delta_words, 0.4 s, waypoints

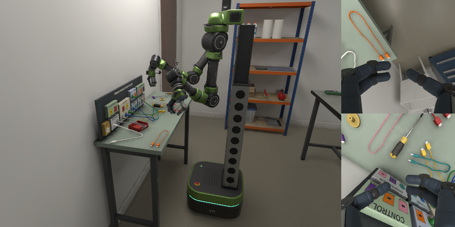R -166 482 1823, -5 100 2, 45 4 -89, 27, tips 0 -22 130, 12 22 130, -12 21 131. L 26 493 1206, -17 95 -25, 68 -7 -73, 27, tips 0 22 129, 12 -21 131, -12 -21 130. Base. Camera 1544, 0 37 93, 100 0 0

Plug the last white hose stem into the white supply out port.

R left 15 up 1 near 11 ccw 2 close 1t500500500i500501500m500501500 L right 2 up 1 near 1 ccw 1 open 1t500501501i500499500m500500500 B500500500
